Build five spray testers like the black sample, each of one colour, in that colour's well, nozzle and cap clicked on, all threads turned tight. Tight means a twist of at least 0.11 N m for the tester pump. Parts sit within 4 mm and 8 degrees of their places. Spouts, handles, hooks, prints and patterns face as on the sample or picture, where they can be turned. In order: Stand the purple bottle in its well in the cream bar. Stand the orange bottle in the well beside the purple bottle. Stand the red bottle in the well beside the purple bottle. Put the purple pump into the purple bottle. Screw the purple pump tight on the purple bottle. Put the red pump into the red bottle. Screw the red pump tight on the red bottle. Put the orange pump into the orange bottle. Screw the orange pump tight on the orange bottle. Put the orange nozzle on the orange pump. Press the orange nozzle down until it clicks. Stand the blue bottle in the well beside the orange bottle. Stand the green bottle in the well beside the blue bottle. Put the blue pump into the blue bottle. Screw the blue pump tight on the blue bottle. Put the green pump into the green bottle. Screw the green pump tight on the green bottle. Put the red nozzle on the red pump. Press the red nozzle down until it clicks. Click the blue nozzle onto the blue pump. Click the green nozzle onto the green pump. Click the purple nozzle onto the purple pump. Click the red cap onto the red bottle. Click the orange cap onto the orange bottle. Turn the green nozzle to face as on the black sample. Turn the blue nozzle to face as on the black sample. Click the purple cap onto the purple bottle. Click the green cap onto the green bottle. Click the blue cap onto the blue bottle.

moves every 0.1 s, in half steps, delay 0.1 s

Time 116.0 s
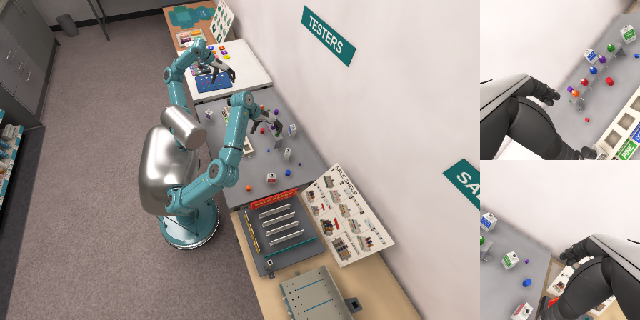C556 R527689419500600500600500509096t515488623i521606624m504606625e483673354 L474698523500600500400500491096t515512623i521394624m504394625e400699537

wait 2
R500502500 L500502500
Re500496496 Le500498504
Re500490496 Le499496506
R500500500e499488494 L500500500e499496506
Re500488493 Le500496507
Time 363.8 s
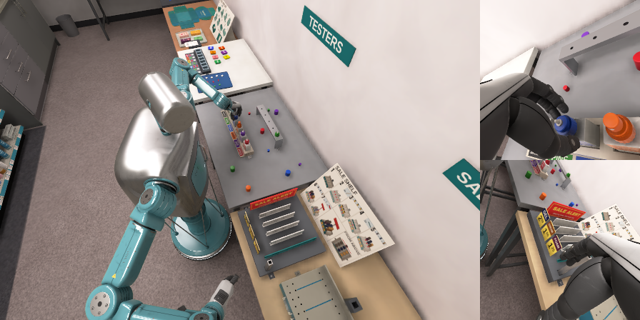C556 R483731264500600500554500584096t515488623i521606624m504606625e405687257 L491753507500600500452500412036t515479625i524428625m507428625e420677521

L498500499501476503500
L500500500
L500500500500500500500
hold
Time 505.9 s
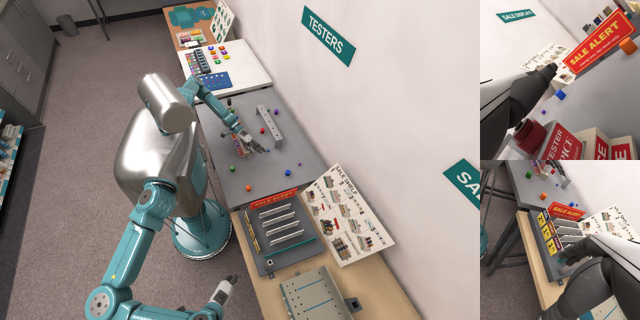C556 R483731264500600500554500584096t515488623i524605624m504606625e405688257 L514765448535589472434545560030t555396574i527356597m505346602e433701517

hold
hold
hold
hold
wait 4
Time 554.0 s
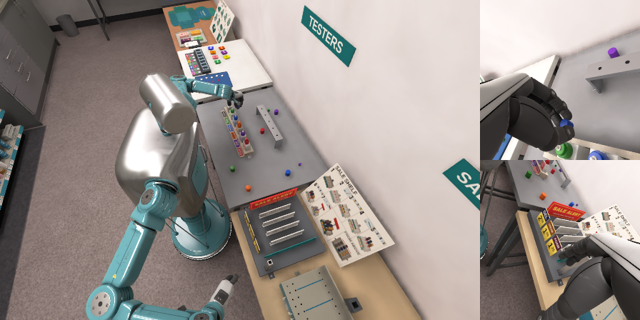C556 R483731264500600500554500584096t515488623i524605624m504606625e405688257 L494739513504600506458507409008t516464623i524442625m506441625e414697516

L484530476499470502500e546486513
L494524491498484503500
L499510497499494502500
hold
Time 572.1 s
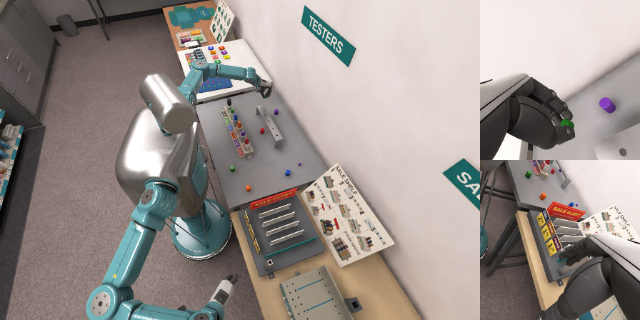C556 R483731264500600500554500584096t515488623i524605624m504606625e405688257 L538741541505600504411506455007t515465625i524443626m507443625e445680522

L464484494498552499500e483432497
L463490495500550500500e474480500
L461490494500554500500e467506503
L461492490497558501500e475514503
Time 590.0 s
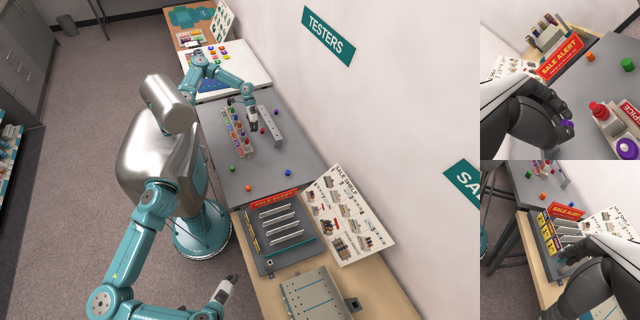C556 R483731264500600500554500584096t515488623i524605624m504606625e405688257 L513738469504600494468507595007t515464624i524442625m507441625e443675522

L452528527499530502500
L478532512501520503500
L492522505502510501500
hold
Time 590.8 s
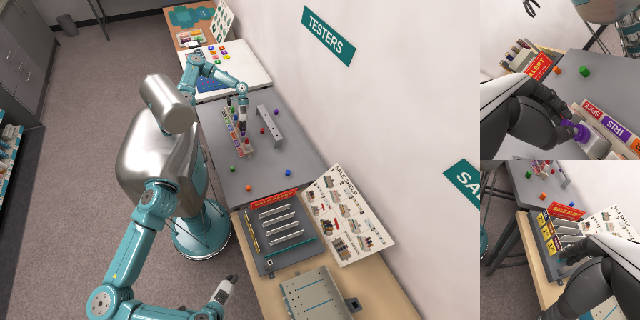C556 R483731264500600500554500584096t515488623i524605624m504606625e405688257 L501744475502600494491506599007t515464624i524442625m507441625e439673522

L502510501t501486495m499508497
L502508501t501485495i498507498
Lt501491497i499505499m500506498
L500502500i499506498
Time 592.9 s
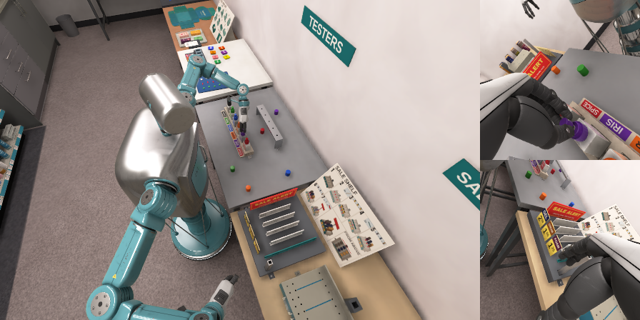C556 R483731264500600500554500584096t515488623i524605624m504606625e405688257 L502747475502600492493509599005t515463624i524443625m506443624e440674522

L499518502497500501500i497510496
hold
hold
hold
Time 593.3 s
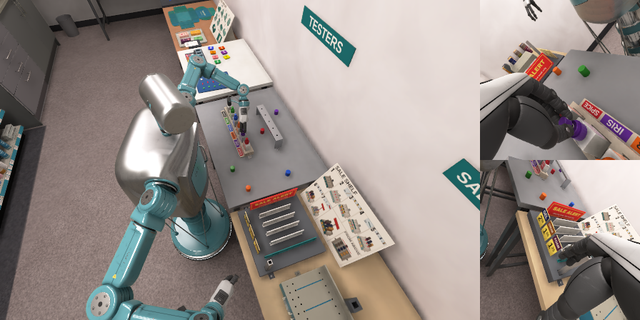C556 R483731264500600500554500584096t515488623i524605624m504606625e405688257 L502748475502599489492511599004t515462623i524442625m506443624e441675522

L499514502496500502500
L499516502492500505500
L499518502491500504500
L499520502491500504500
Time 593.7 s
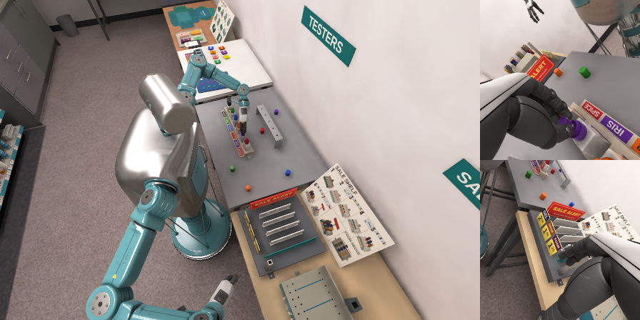C556 R483731264500600500554500584096t515488623i524605624m504606625e405688257 L502748475501599486492514599004t516462623i524442625m506443624e441675522

hold
hold
hold
L499524502499500502500
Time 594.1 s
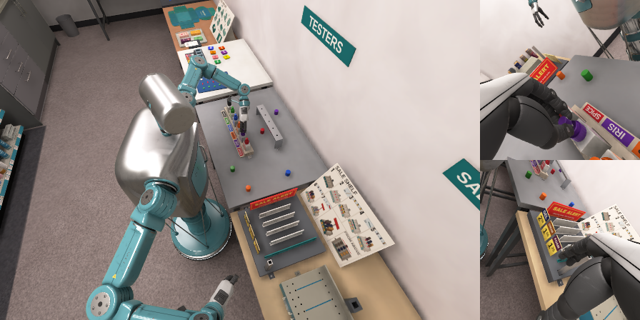C556 R483731264500600500554500584096t515488623i524605624m504606625e405688257 L502748475500598482492518598004t516461623i524442625m506443624e442675522

L499530502497500501500
L497532501497502501500
L497530501497500501500
L498530499499500502500
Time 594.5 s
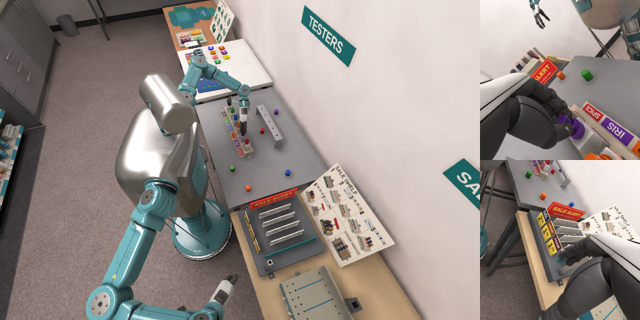C556 R483731264500600500554500584096t515488623i524605624m504606625e405688257 L502749475500598479492521597003t516460623i525441625m506444623e442676522

L497526498
L497518498
L497510498
L497506498
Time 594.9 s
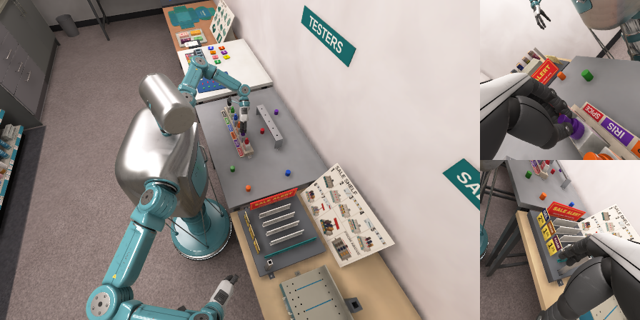C556 R483731264500600500554500584096t515488623i524605624m504606625e405688257 L502749475500598479492521597002t516459622i525440625m506444624e442676522

L498502496
hold
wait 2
L500502500t501487495i497511496m500507497
Lt500490497i498509497m500505498
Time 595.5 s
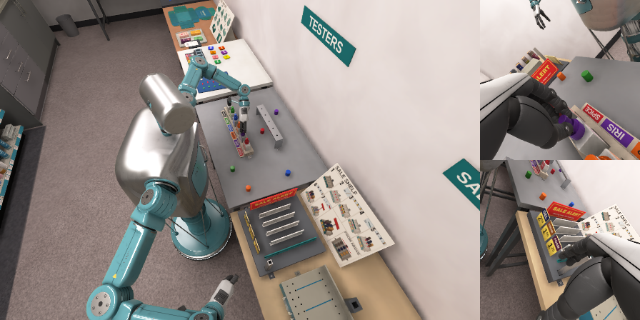C556 R483731264500600500554500584096t515488623i524605624m504606625e405688257 L502749475499598479492521597002t516459623i525440626m506444624e442676522

Lt500493498i498508498m500504499
Lt500494498i498507498m500503499
Lt500495498i498506498m500502499
Lt499496499
Lt500502500i501500500m500498500
L498502499t501502500i500500501m501498500
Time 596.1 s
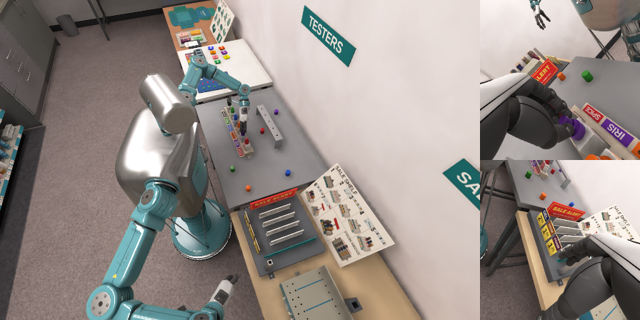C556 R483731264500600500554500584096t515488623i524605624m504606625e405688257 L502749475499598479492521597004t516461623i524440626m505444625e442676522

hold
Li499501500m501498500
Lt501502500
hold
Lm500498500
Lt499503500i500501500
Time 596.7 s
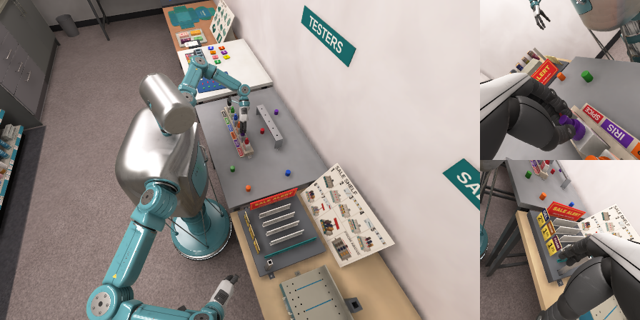C556 R483731264500600500554500584096t515488623i524605624m504606625e405688257 L502749475499598479492521597009t518464623i525439626m506442624e442676522

Lt498503500m499498500
Lt498503500
Lt498504501m500498500
hold
Lt499502500m501498500
hold
Lt500499500i500501500m500499500
L501500498i500499500m499500500
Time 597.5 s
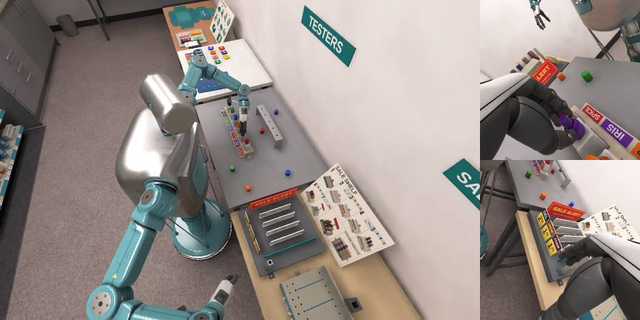C556 R483731264500600500554500584096t515488623i524605624m504606625e405688257 L502749475499598479492521597015t515470623i525439627m506440623e442676522

Lt500501500i500498500m499499500
Lt500502500i500497500m500498500
Lt500503500i500497500m500497501
Lt500506500i500493499m500493501
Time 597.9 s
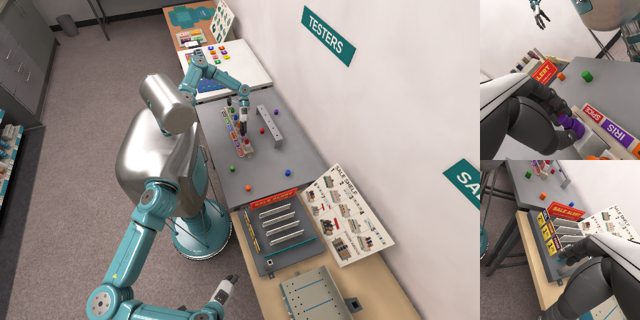C556 R483731264500600500554500584096t515488623i524605624m504606625e405688257 L502749475499598479492521597018t515470624i525436627m505439623e442676522

Lt500510500i500486498m501486501
Lt500507500i499487498m501485501
Li498493499m501491501
Lt500501501i498501501m500499501
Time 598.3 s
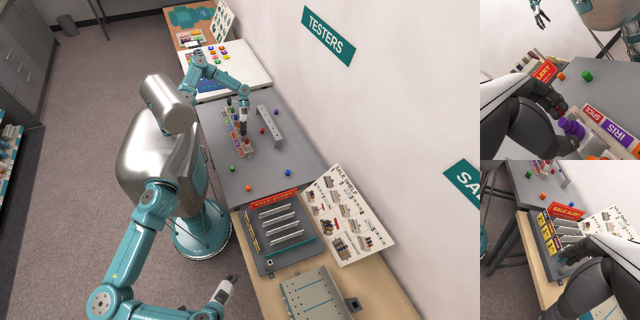C556 R483731264500600500554500584096t515488623i524605624m504606625e405688257 L502749475499598479492521597037t515478624i525425625m506427624e442676522

L500498500i499503501
L500494500i500503500m500503500
L501488498
L499482497
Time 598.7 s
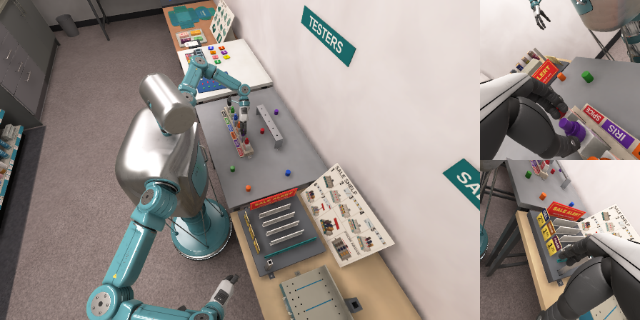C556 R483731264500600500554500584096t515488623i524605624m504606625e405688257 L502748475499598479492521597039t515479625i524426626m506426625e442676522

L500474500
L500470500
L500480500
hold
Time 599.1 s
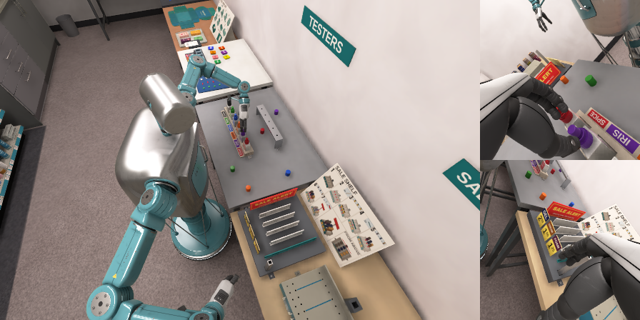C556 R483731264500600500554500584096t515488623i524605624m504606625e405688257 L502743475499598479492521597038t515479625i524426625m506427625e440674522

hold
hold
L515494507503500499500t500506499i500495500m500494500
L532488517507498497500t500508499i500492500m500492500
L554490531508496495500t500508500
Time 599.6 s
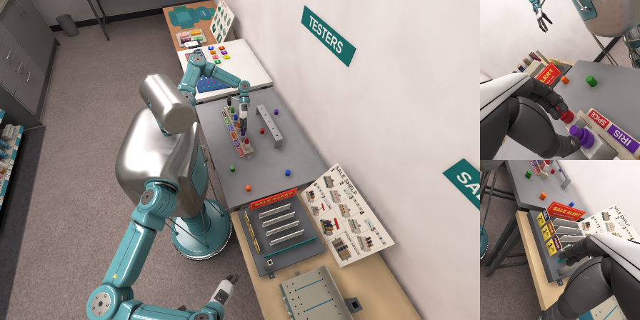C556 R483731264500600500554500584096t515488623i524605624m504606625e405688257 L503742475500598480492520598040t515480625i524426625m506426625e441674522

L569498541510496495500
L579508547513496494500
L584520550516496493500
L579538547516494493500
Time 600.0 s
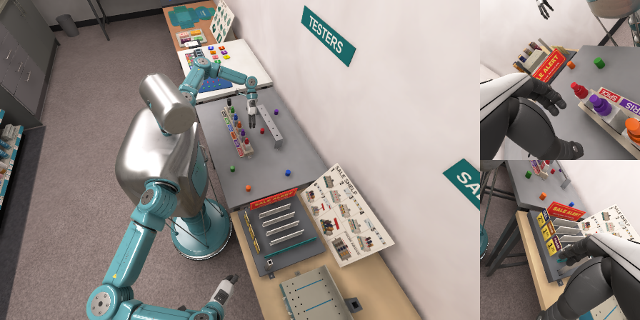C556 R483731264500600500554500584096t515488623i524605624m504606625e405688257 L516742484504599487490513599054t515488625i524419625m506419625e449677521

L571554542516494493500
L550568529515496495500
L530570516513496494500
L514558509510496495500
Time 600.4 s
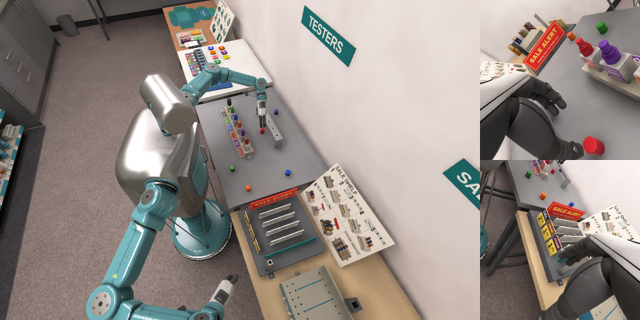C556 R483731264500600500554500584096t515488623i524605624m504606625e405688257 L531752493507600498487503599055t515488625i524419625m506419625e461684517

L505542503507498497500
L502524501
hold
hold
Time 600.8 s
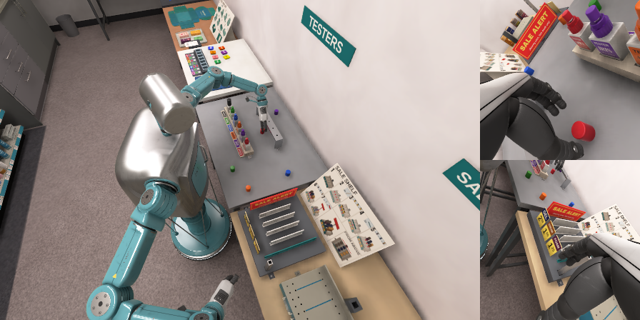C556 R483731264500600500554500584096t515488623i524605624m504606625e405688257 L533762494510600503485499599055t515488625i524419625m506419625e463687515

hold
L500512500501498498500t500494500i500505500m500505500
L500524500
L500532500t500494500i500505500m500505500
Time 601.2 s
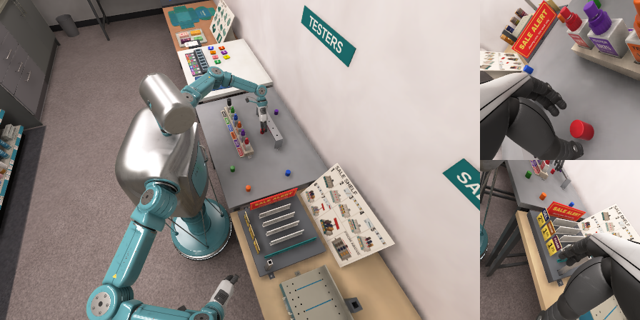C556 R483731264500600500554500584096t515488623i524605624m504606625e405688257 L533763494510599503485498599050t515486625i524421625m506421625e463687515

L500532500t500495500i500505500m500505500e511506493
L500528500t500496500i500504500m500505500
L500522500t500496500i500504500m500505500
L498518499t500496500i500504500m500505500
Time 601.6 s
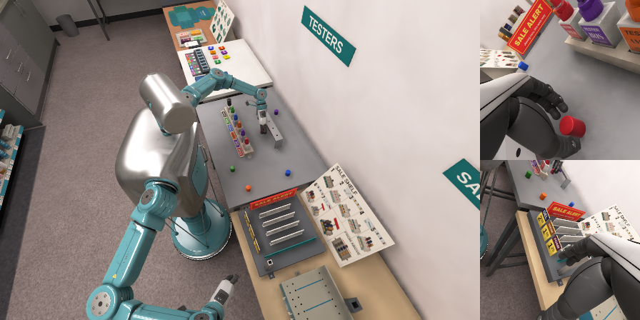C556 R483731264500600500554500584096t515488623i524605624m504606625e405688257 L533770494510599503484498599038t515480625i524427625m506428625e465689514

L500510500t500495500i500504500m500505500
Lt500495500i500504500m500505500
Lt500495499i500504500m500505500
L500500500t500495499i500504500m500505500
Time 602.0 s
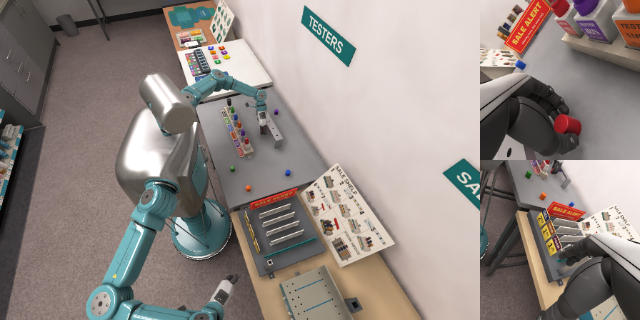C556 R483731264500600500554500584096t515488623i524605624m504606625e405688257 L533772494510599503484498599028t515475625i524431625m506433625e466690514

Lt500495500i500504500m500505500
Lt500501500i500504500m501500500
Li500504500m500499500
Lt500498499i500499500m500502499
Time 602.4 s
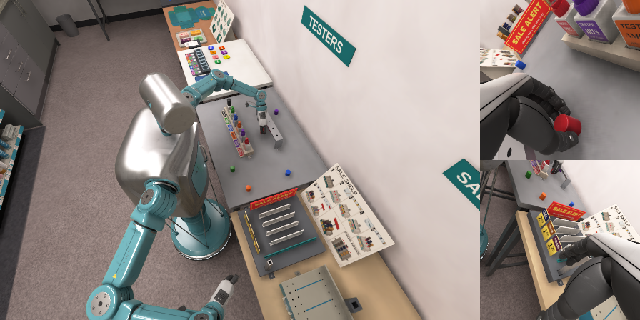C556 R483731264500600500554500584096t515488623i524605624m504606625e405688257 L533771494510599503484498599023t515474625i524436625m507436626e466690514

Lt501488497i499502499m500506498
L500496500t501485497i499503499m500507498
L500482500t501485496i499506498m500507497
L500462500i499507498m499508497
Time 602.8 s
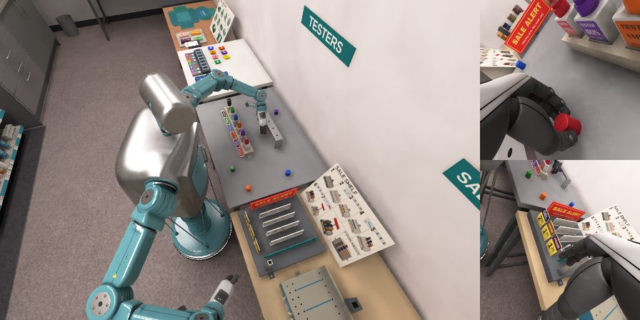C556 R483731264500600500554500584096t515488623i524605624m504606625e405688257 L533771494510599503484498599021t516471624i524435625m507436626e466690514

L498438496t500486496m499509497
L493422489
L485414479t501485496
L477412469i499507498m500509496
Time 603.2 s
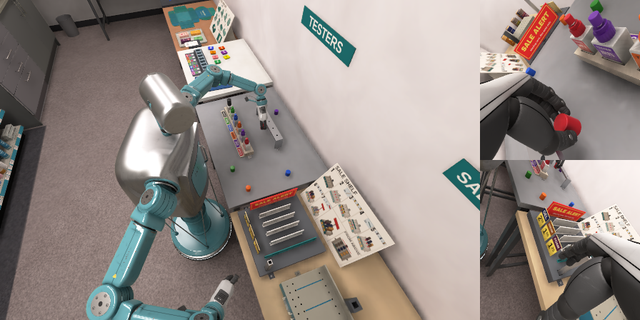C556 R483731264500600500554500584096t515488623i524605624m504606625e405688257 L532757492511599504484498599020t516471624i524436625m506437626e462685516

L467420455t501483495i499508498
L458434443498500499500t501481494i499509497m500510495
L453450433t501480494m500511496
L448464425497502501500
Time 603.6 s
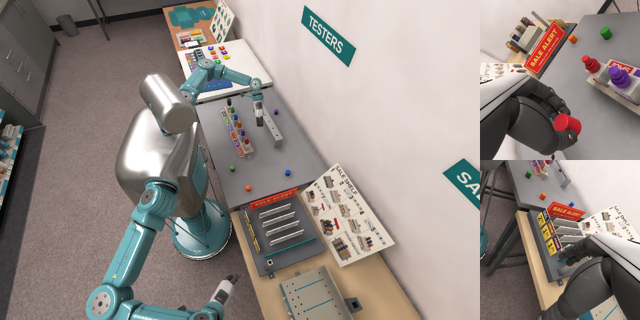C556 R483731264500600500554500584096t515488623i524605624m504606625e405688257 L525741482511599503484498599020t516471624i524436625m506437625e453678520

L444478420
L444490420
L447500427497500501500
L454506438
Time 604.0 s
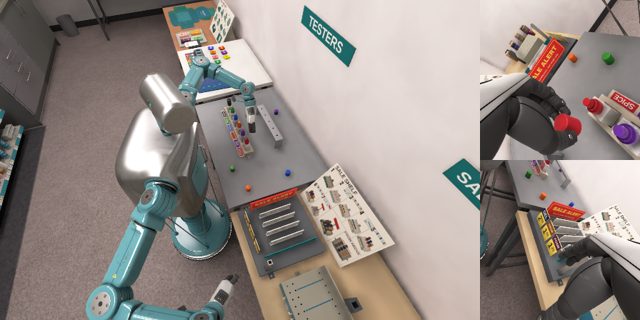C556 R483731264500600500554500584096t515488623i524605624m504606625e405688257 L513737465511599503485499599020t516471624i524436625m507437626e447675522

L470514458
L485520479
L494516491
hold
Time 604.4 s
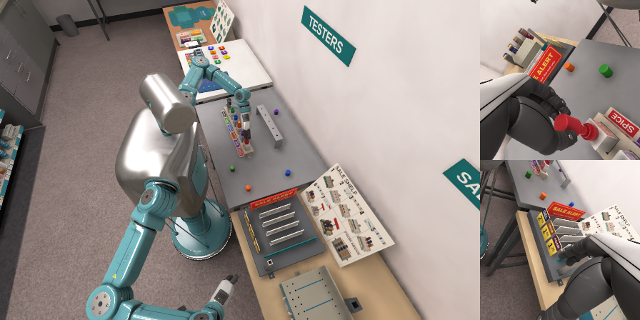C556 R483731264500600500554500584096t515488623i524605624m504606625e405688257 L507740458511599502485500599020t516471624i524436625m507437626e446676522

hold
hold
L501502503498500496500t502475491i498511497m499513494
L500506504497500493500t503474491m499514494
L500514504m499514493
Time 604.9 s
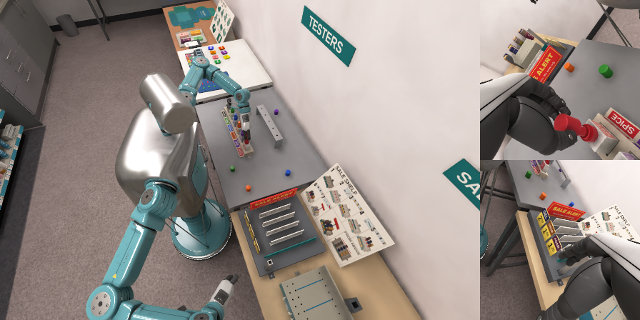C556 R483731264500600500554500584096t515488623i524605624m504606625e405688257 L507741457512599501485501599019t516471624i524436625m507437626e445676522

L499520502i498512496
L500522500
L500522500
L500520500
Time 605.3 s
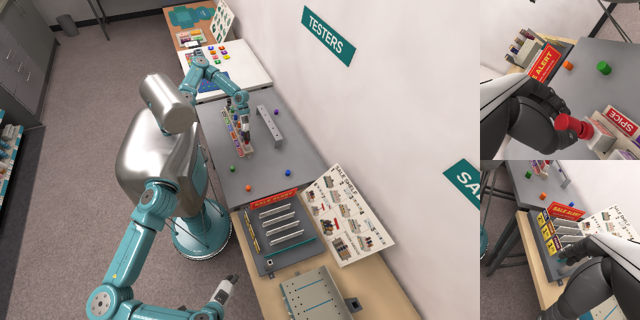C556 R483731264500600500554500584096t515488623i524605624m504606625e405688257 L507744458514599500485502599019t516471624i524436625m507437625e445676522

L500516500
L500514500
L501514498
L500516500
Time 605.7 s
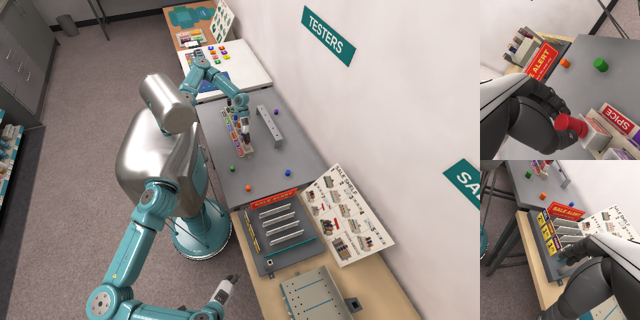C556 R483731264500600500554500584096t515488623i524605624m504606625e405688257 L507748458514599500485502599019t516471624i524436625m507437625e446677522

L500522500
L499524502
L499526502t502473490m499512495
L498526503
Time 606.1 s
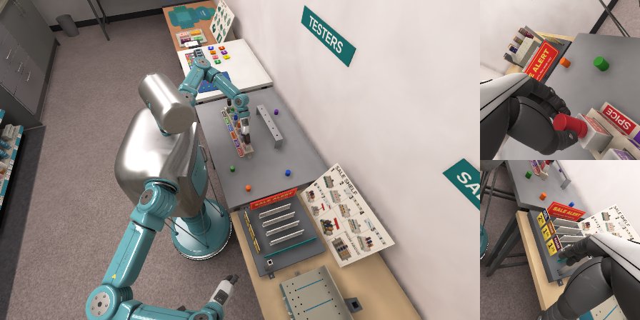C556 R483731264500600500554500584096t515488623i524605624m504606625e405688257 L508749457515599500485502599019t516471624i524437624m507438624e446677522

hold
L498520503
L498514503
L499508502
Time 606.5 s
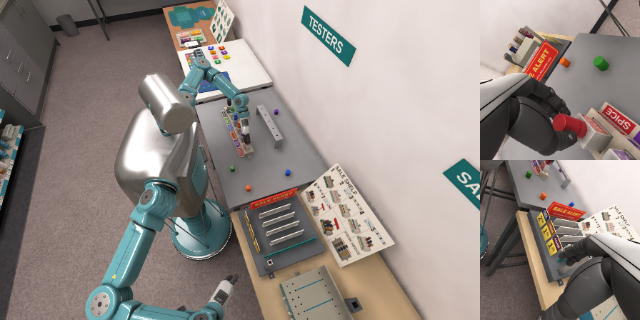C556 R483731264500600500554500584096t515488623i524605624m504606625e405688257 L507749457515599500485502599019t515471624i524437624m507438624e446677522

L499506502
L499506502
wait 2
L499512502t503470488i498513496m499515494
L499518502t503469488
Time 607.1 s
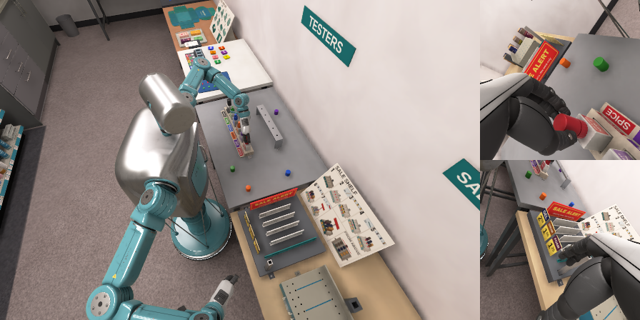C556 R483731264500600500554500584096t515488623i524605624m504606625e405688257 L507748458514599500485502599019t515471624i524437625m507437625e446677522

L499524502m498515493
L499530502
L499532502
L501534503
